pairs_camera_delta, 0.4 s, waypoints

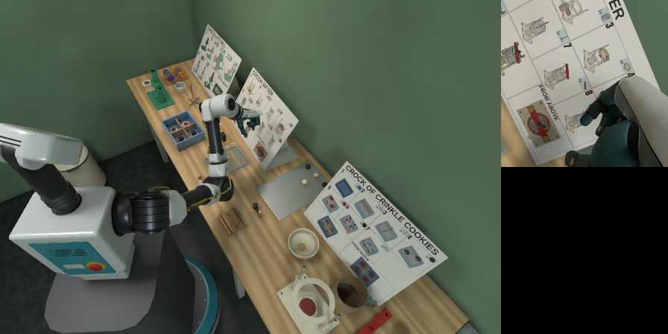R -5 -153 1186, 20 70 68, 61 -64 48, 19, tips 15 22 125, 15 71 125, 6 43 74, -9 40 66, -22 39 59. Base. Camera 1072, 0 -60 -80

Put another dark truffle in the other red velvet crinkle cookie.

position x=+140 y=+48 z=-36 rotation rx=-0.5 ry=+9.7 rz=+12.7 grip=+1 thumb thumb_x=+0 thumb_y=+0 thumb_z=+0 index index_x=+0 index_y=+0 index_z=+0 middle middle_x=+0 middle_y=+0 middle_z=+0 ring ring_x=+0 ring_y=+0 ring_z=+0 little little_x=+1 little_y=+0 little_z=+0
